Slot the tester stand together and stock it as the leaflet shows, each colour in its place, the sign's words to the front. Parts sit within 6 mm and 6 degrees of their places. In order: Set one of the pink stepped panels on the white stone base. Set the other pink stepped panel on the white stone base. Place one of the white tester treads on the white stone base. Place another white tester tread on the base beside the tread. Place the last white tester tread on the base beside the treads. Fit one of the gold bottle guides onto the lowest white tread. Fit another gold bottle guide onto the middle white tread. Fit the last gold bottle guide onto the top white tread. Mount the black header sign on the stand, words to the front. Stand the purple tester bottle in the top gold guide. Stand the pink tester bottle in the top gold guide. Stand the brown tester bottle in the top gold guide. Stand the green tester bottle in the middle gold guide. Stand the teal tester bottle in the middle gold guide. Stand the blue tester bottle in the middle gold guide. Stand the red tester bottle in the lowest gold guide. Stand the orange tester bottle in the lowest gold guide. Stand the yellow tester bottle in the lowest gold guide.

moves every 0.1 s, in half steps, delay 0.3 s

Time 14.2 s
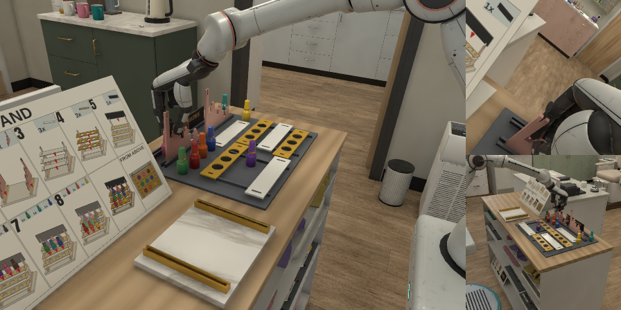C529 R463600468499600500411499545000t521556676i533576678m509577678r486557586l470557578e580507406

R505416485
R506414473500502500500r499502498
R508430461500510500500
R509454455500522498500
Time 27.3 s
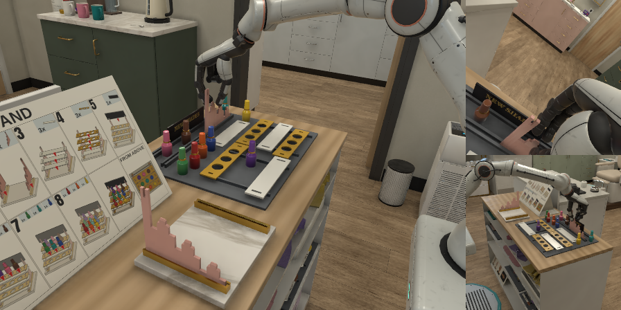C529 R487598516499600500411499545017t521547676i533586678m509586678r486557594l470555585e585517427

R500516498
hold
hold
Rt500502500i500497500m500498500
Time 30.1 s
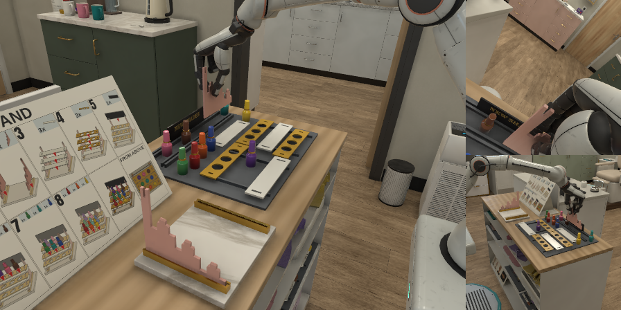C529 R486587508499600500415499553000t521555676i534575678m509576678r486559580l469559573e587511421

R493484419501536496500
R493484419501536496500
R493486419501536494500
R496488422503534495500
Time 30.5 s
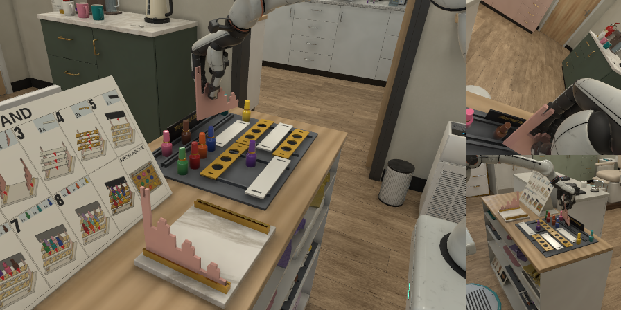C529 R484583493499600501433499574000t521555676i534575678m509576678r486560580l469560572e590503408

R498490420503536496500
R500492420501536496500
R500494420501536496500
R503496417501536496500
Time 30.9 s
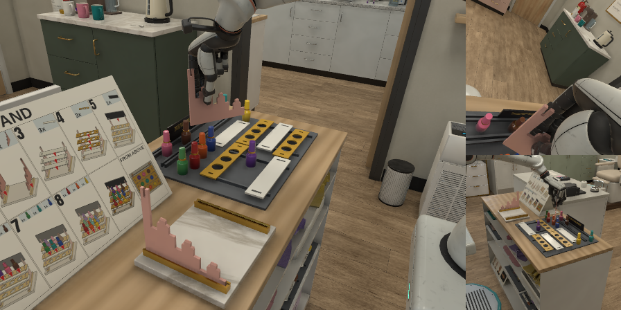C529 R483581475501600502456499590000t521555676i534575678m509576678r486560580l469560572e591499398

R506498411499536496500
R511500408499534494500
R514504405499536494500
R516506405501536496500
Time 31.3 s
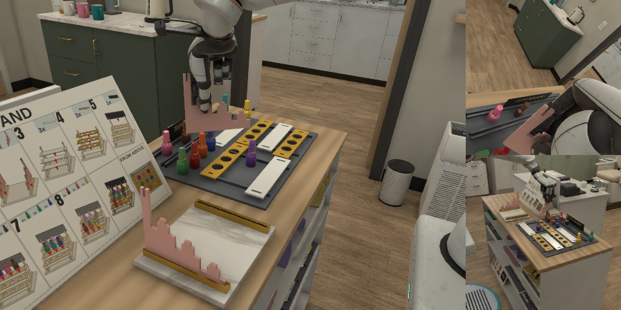C529 R484580457502600502482498598000t521555676i534575678m509576678r486560580l469560572e590498391

R518508404499536496500
R520510404499536496500
R521512410499534496500
R520514416499536496500
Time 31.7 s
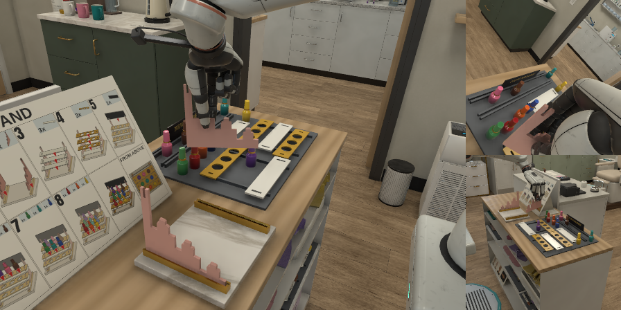C529 R487580437503600502510497599000t521555676i534575678m509576678r486560580l469560572e587498385

R520516425497536495500
R516532436497528495500
R513548448497518495500
R511558466
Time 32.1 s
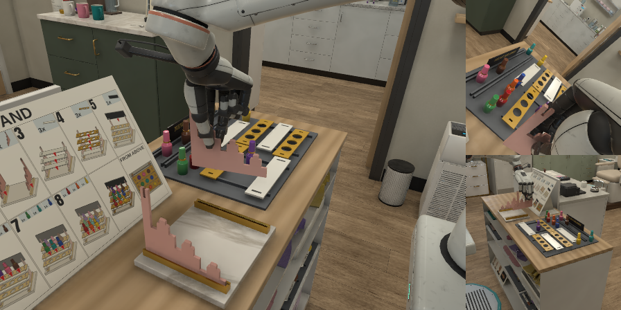C529 R491583418505600502537496593000t521555676i534575678m509576678r486560580l469560572e582500380

R507554485
R505536495498500500500
hold
hold
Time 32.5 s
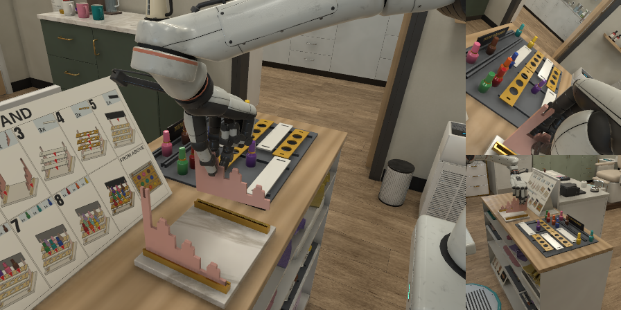C529 R493594408507600501547496588000t521555676i534575678m509576678r486560580l469560572e578503377

hold
hold
Ri496487495r499501499
R504498501
